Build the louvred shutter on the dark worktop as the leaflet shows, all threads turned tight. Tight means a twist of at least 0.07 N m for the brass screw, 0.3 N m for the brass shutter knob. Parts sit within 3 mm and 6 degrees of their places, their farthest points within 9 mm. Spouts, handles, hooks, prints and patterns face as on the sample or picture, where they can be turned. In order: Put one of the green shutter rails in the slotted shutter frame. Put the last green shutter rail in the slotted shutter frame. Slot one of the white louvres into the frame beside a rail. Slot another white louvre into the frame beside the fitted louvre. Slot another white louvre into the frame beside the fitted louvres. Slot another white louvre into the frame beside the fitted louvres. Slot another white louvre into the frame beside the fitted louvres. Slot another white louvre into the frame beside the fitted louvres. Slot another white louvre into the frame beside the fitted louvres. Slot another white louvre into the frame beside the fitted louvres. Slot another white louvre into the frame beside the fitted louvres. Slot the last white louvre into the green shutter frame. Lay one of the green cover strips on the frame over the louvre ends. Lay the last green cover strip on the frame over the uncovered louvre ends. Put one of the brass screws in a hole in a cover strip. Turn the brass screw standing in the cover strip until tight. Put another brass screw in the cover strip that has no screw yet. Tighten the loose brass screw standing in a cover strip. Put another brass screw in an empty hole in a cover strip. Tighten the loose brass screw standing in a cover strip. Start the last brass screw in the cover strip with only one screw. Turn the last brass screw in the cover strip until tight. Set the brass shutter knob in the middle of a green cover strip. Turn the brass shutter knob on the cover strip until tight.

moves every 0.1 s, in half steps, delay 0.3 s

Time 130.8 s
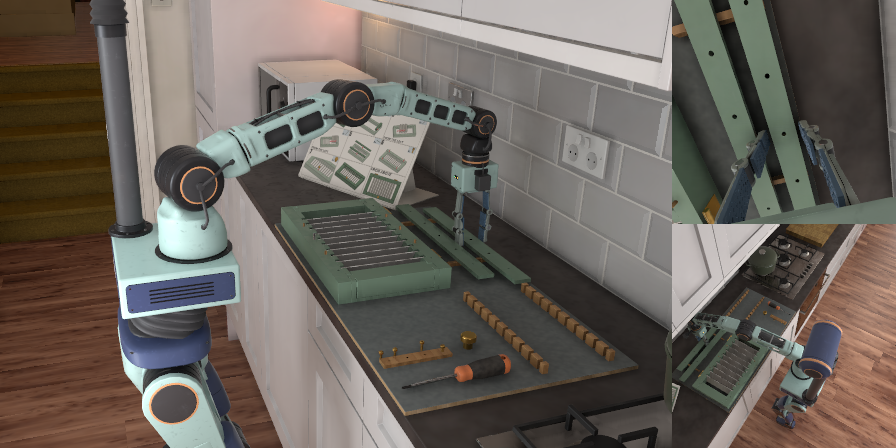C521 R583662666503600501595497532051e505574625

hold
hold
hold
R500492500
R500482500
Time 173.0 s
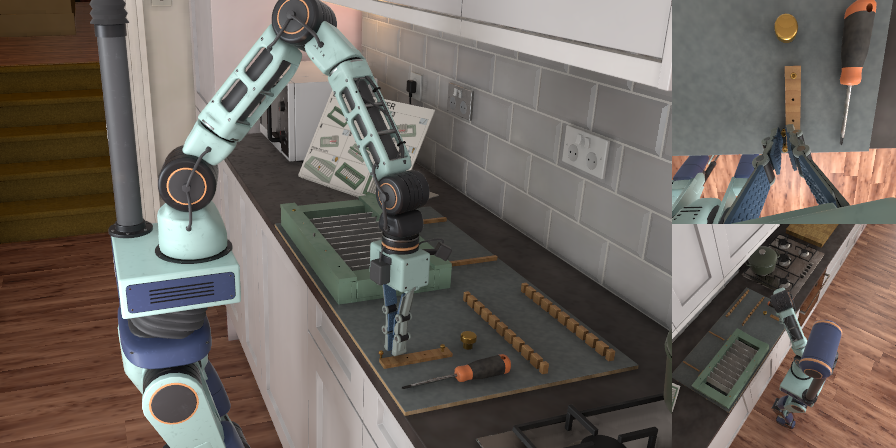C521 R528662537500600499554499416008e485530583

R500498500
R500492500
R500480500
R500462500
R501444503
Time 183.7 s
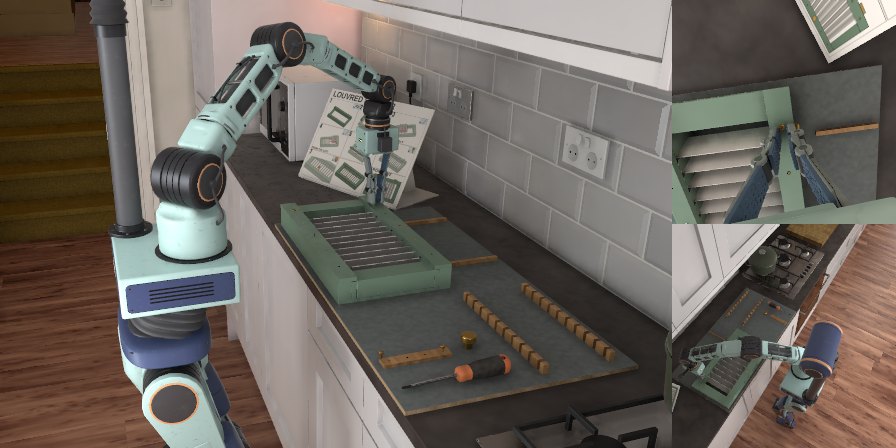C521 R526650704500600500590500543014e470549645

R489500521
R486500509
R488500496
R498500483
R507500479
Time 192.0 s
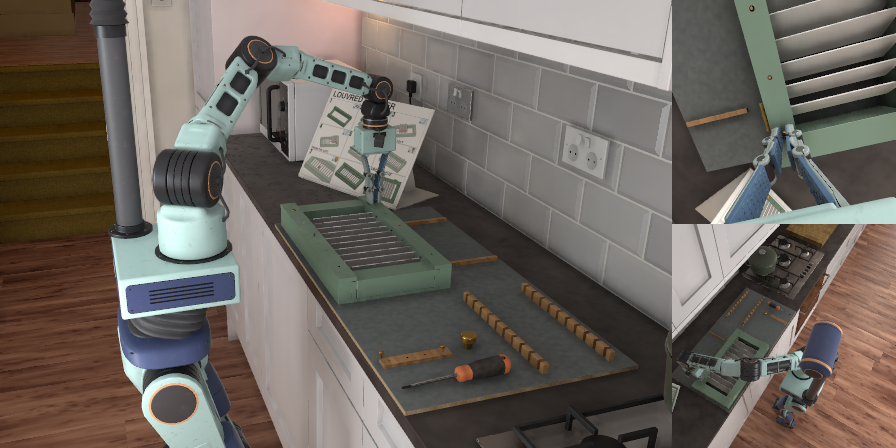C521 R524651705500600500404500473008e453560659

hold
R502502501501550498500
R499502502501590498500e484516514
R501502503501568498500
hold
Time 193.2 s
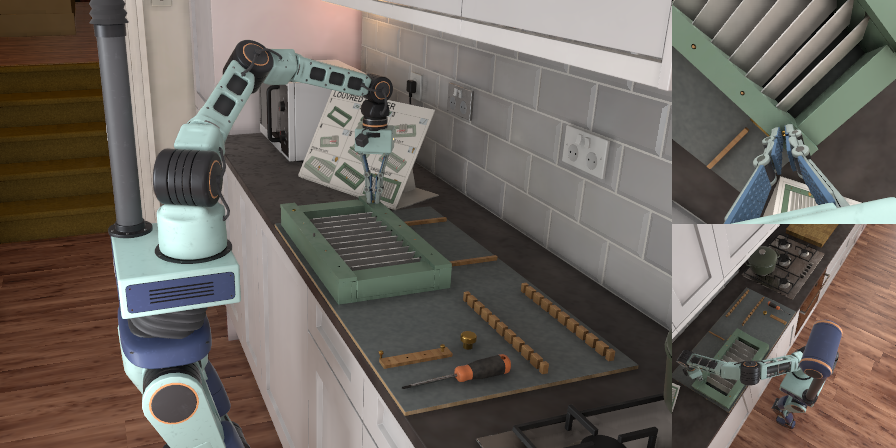C521 R524651706500600500402500519007e451562661

R500502500500528500500
hold
R500502500500502500500
R500502500500500500511
hold
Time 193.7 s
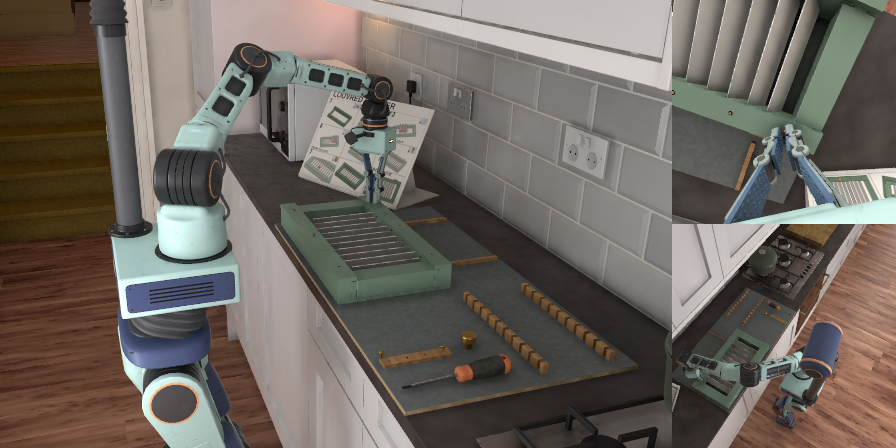C521 R524651706500600500419500559007e450564662

hold
hold
R497502501500500500500
R498494499
R499484497500498500507
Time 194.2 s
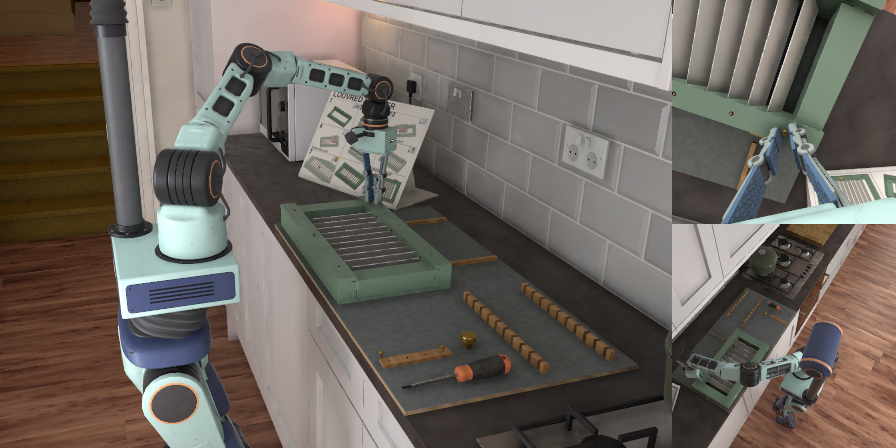C521 R524651706500600500419500559018e450564662

R502472483500492500500
R505466464500484500500
R510470433500470500500e490458479
R513478405499456502500e492450471
R516490385499446502500e499442463
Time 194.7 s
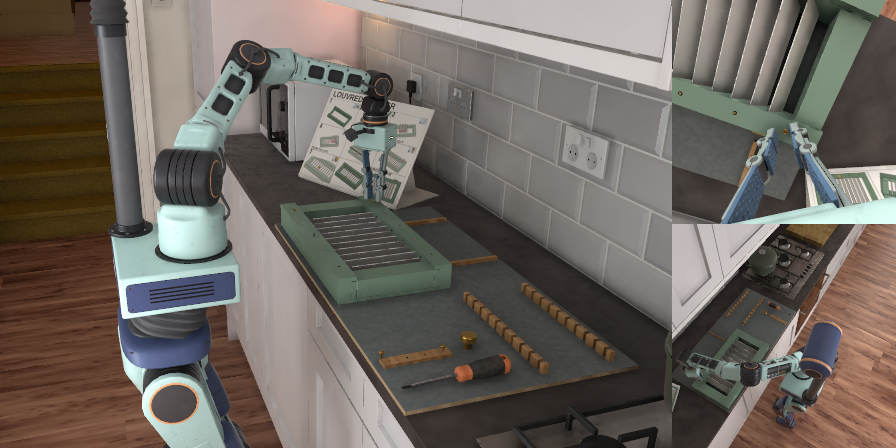C521 R525647703501600500417501556025e449559660

R518498372500442500500e507440456
R518502365497440501500
R518502365497438501500
R518502368497438501500
R517502367497438501500
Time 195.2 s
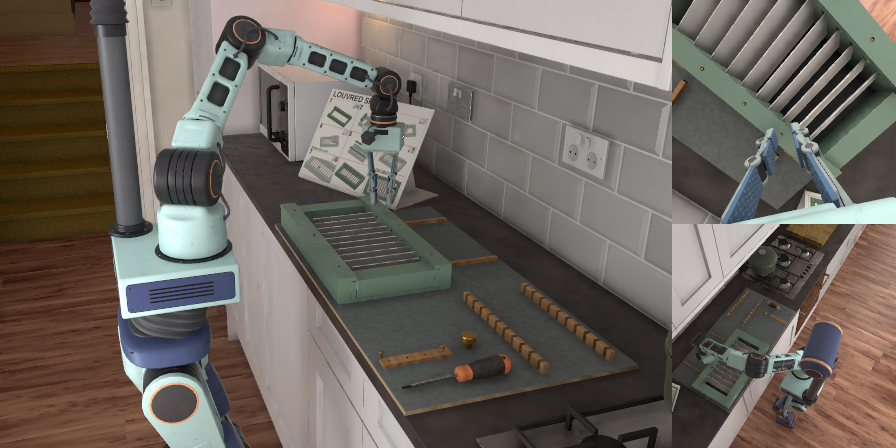C521 R529643674500600501401500514025e449544649

R517502367497438501500e530462441
R518502368499438502500e535468441
R518502368499438502500e536470438
R518502368498438499500e537474436
R518502370498438499500e536480438
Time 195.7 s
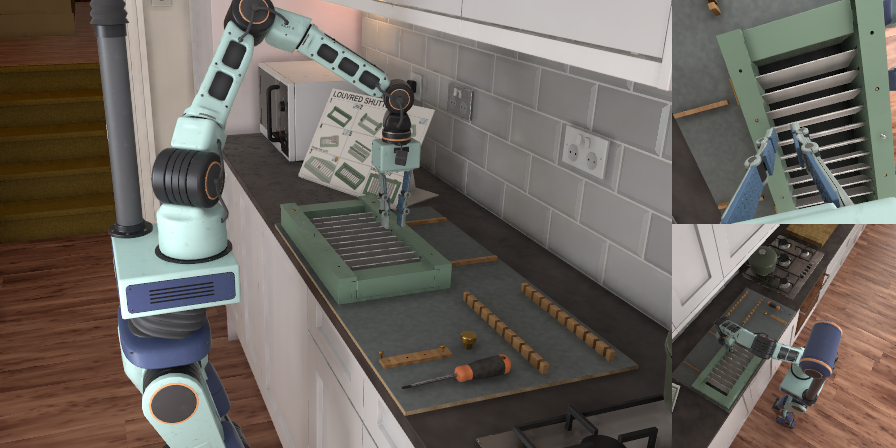C521 R534644638500600500410500457025e458531632

R518502370497438501500e539486437
R518502368499438502500e541490438
R517502367499438502500e541494438
R518502368500438500500e539498437
R519502371498438499500e539504437
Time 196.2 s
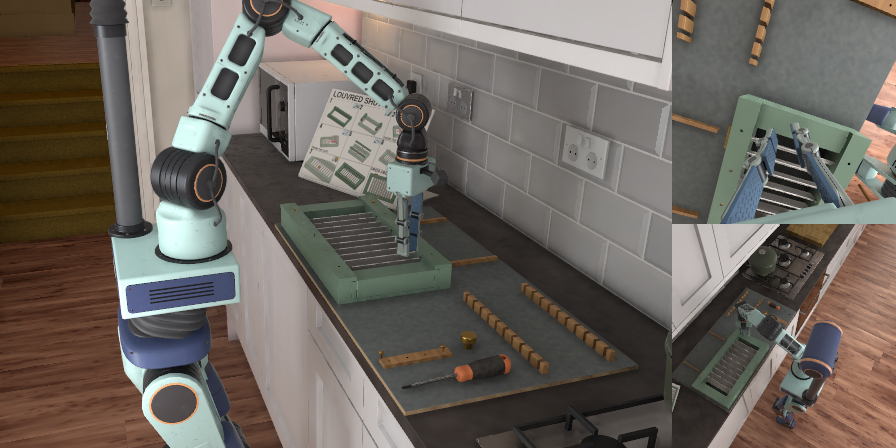C521 R540645601500600500449500414025e469526614

R519502371498438499500e540508435
R518502370500440500500e541512433
R518504374500442500500e540516435
R516510385498446499500
R512524412498458499500
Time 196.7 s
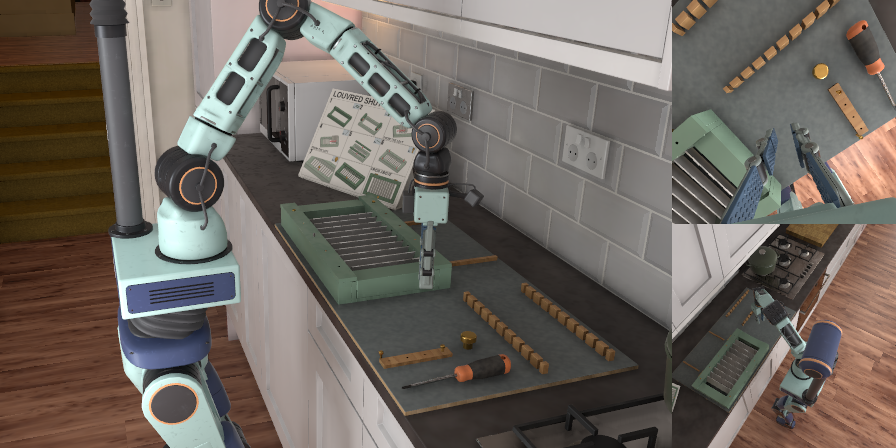C521 R545645562500600501510501400025e481528596

R508536441498472499500
R505544469498484499500
R503544490
R501532498
R499520502
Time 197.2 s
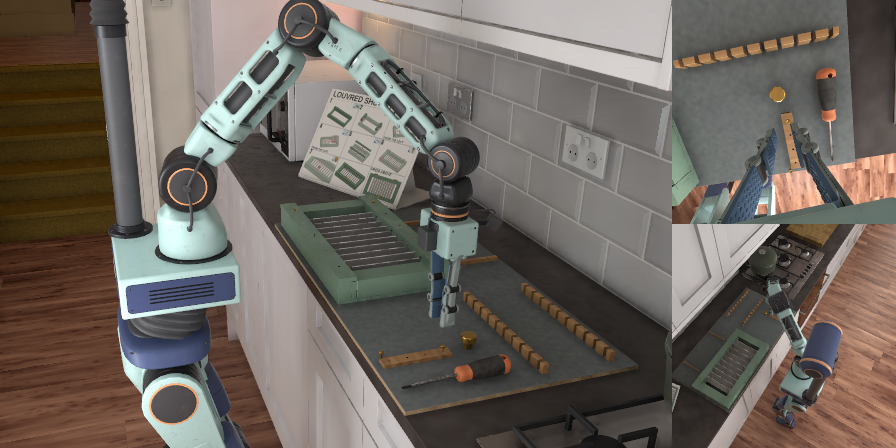C521 R549653540500600500543500410025e490534583

hold
R500504500
hold
hold
R499500502500500500493
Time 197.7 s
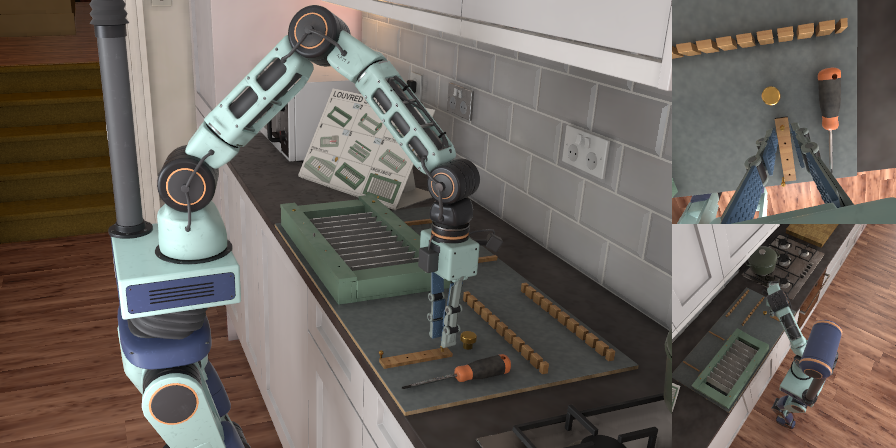C521 R549658540500600500543500410025e492536582

R499504502
R501510503
R501514503
R503514504
R504512502
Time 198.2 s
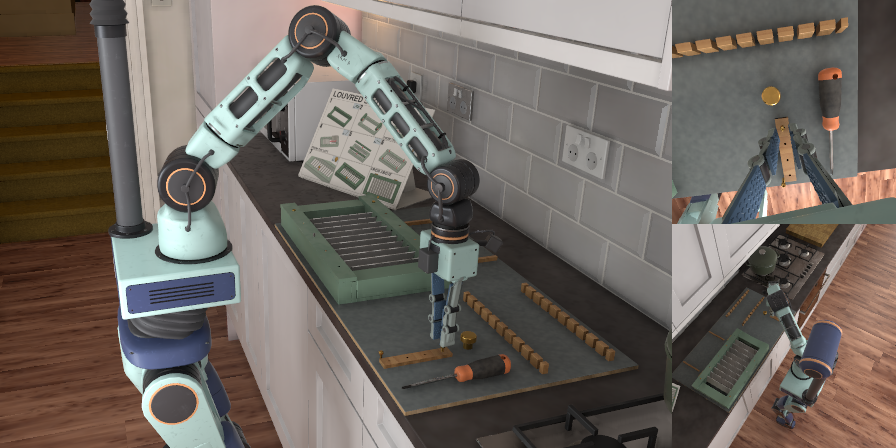C521 R549659540500600500543500410018e493536582

R502510501
R499506502500500500482
R499502502
hold
hold
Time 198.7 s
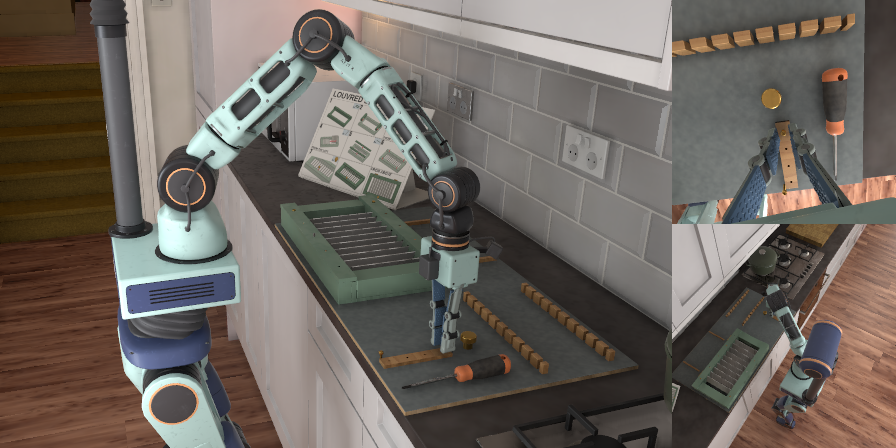C521 R549662541500600500543500410018e494537582

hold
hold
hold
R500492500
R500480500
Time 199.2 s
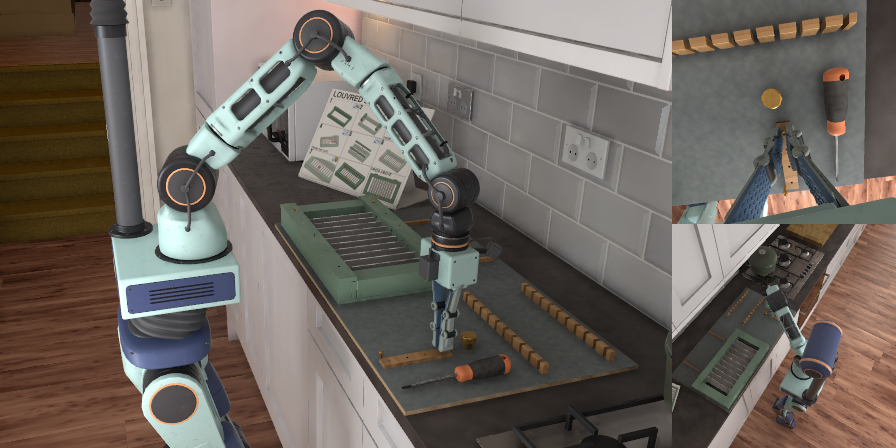C521 R549662541500600500543500410007e494537582

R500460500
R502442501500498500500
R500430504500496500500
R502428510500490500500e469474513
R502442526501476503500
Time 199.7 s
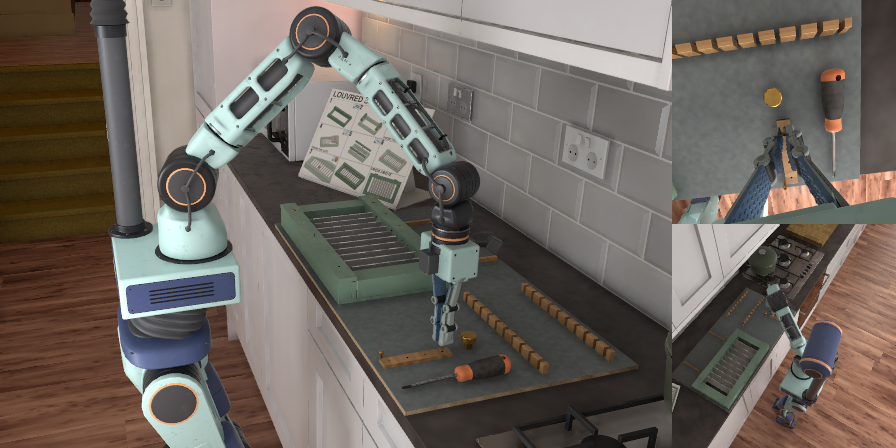C521 R549656541500600500544500410008e490534583

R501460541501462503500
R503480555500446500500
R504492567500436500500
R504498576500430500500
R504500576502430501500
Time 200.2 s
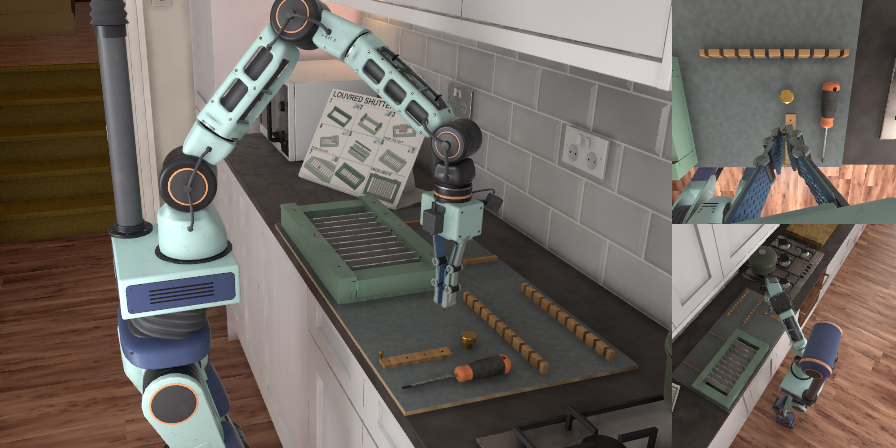C521 R549640548500600500563500422008e482527586

R503500573502430501500
R503500573502430501500
R504500576500430500500
R504500576500428500500
R502500575502428501500e494498515
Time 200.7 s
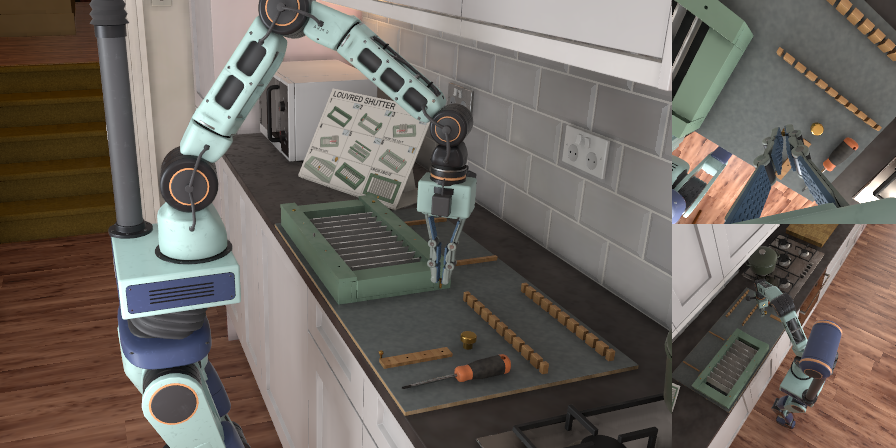C521 R550640568500600500597500478007e477525589

R503500573503430499500
R504500576503430499500
R505500574500430500500
R505500574500430500500
R504500576500430500500
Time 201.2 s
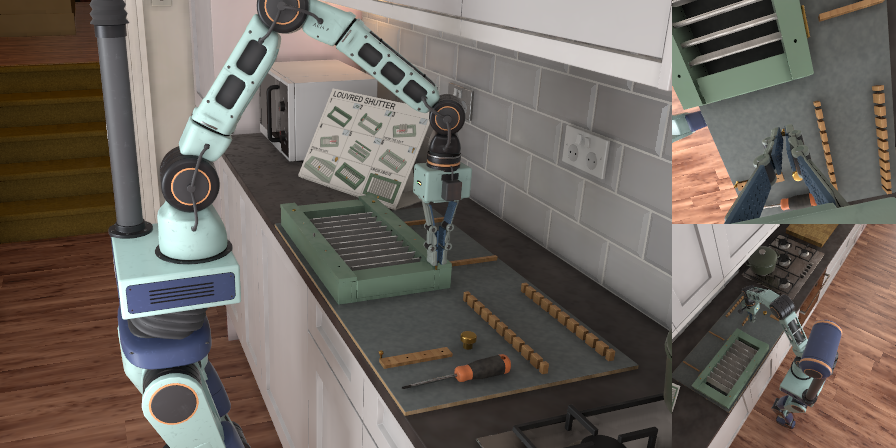C521 R551640589500600500590500544007e476524592

R502498575502430501500
R503500573502430501500
R505504565502436501500
R502510557501446498500
R501514541501462498500
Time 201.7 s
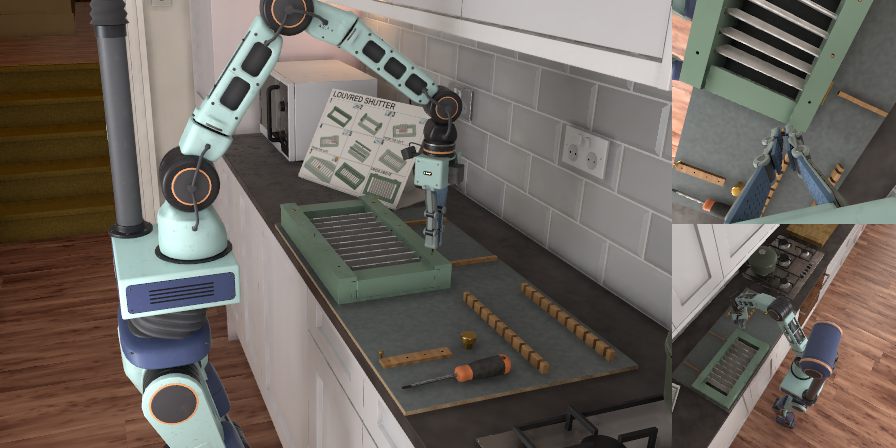C521 R551639610500600500542500591007e478525595

R501516525500476500500
R501516512502488501500e508506511
R501512503e504504509
R500506500500500500500e501502503
hold
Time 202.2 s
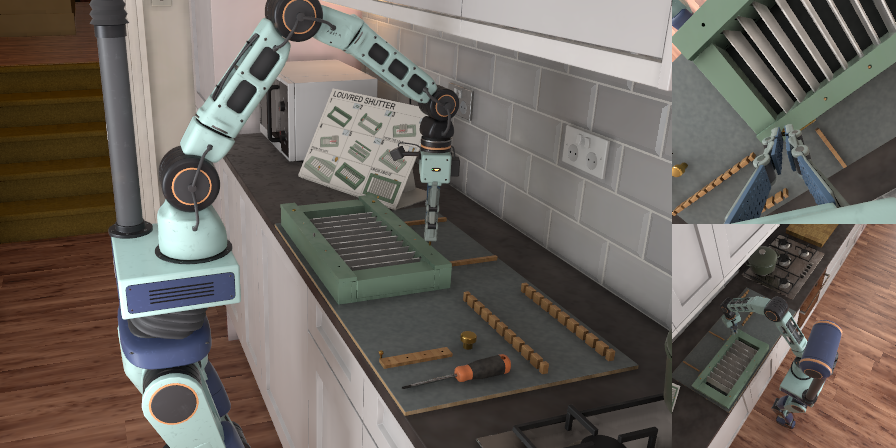C521 R552643622500600500504500600007e481528598

hold
hold
R503502499
R505506498
R505510498
R504512500
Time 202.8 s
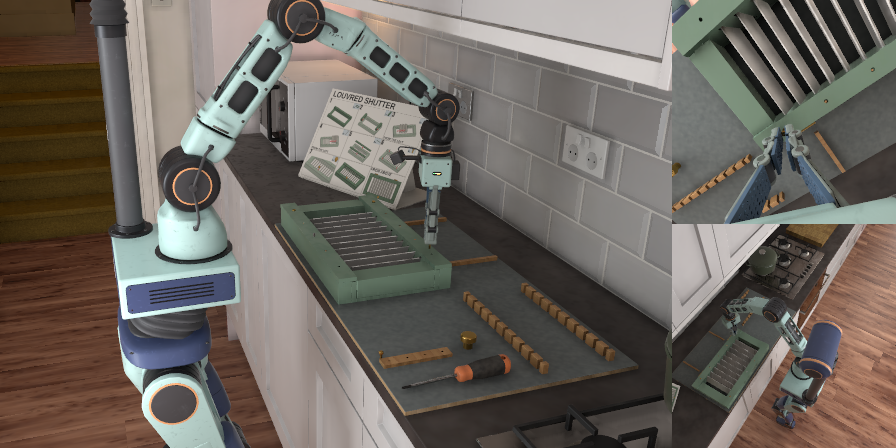C521 R552644622500600500504500600007e481528598

R502512501
R502514501
R500512500
R500506500
R500502500
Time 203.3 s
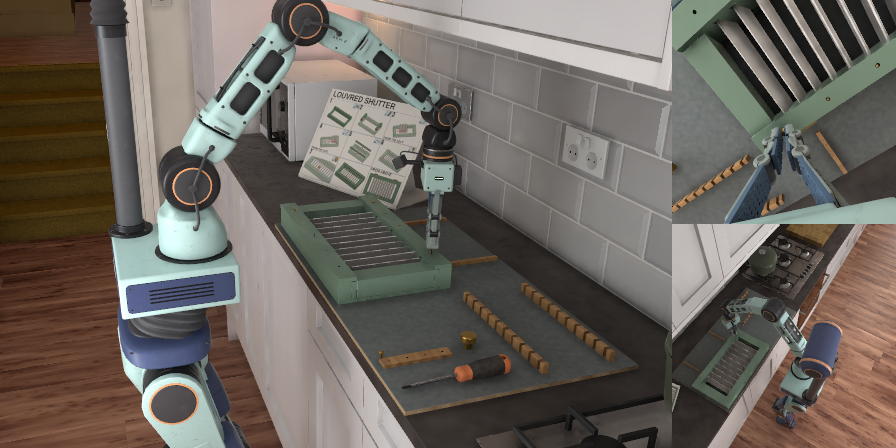C521 R553647622500600500504500600007e483530599

hold
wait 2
R500502500
R500504500
R500508500
R500510500
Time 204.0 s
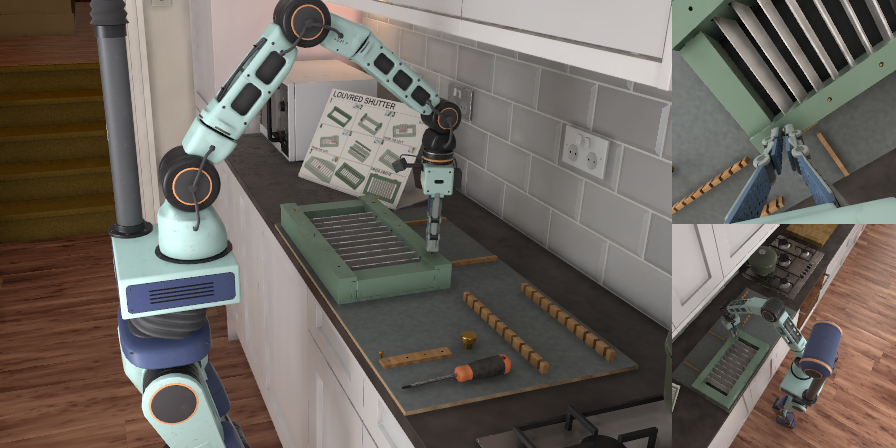C521 R553648622500600500504500600007e484530599

R500510500
hold
hold
R500502500500524500500
R500500500500552500500
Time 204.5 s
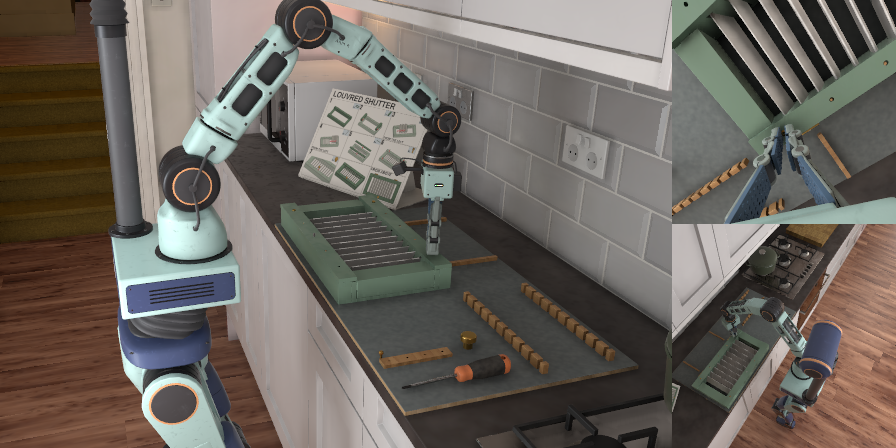C521 R553650622500600500504500600007e484531599

R500500500500580500500
R500500500498598499500
R500500500498608499500
R500500500498612499500
R500498500498612499500e488502537
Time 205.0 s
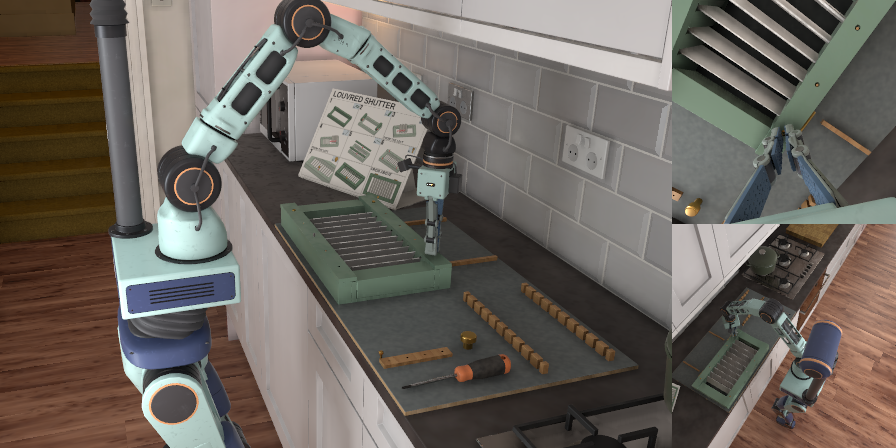C521 R553650622500600500556500583007e483531603

R500498500498608499500
R500498500498588499500
R500496500498564499510
R500496500498534499506
hold
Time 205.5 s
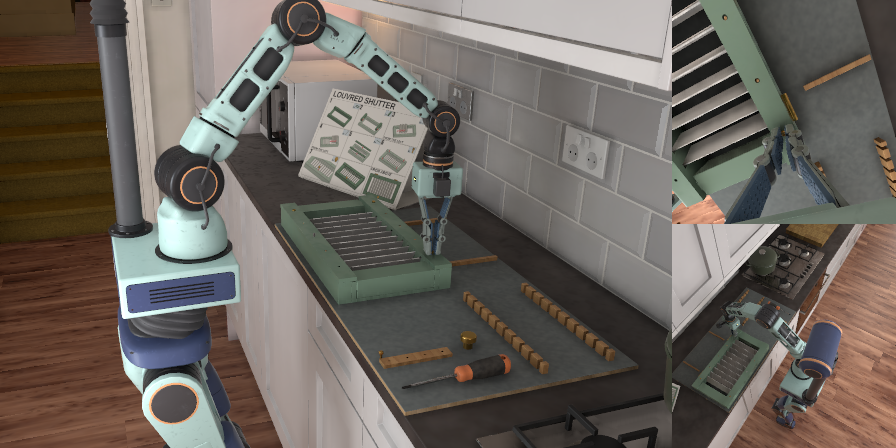C521 R553650622500600500600500499007e481532610

R500500500500502500500
R500502500500500500500
hold
hold
R500504500
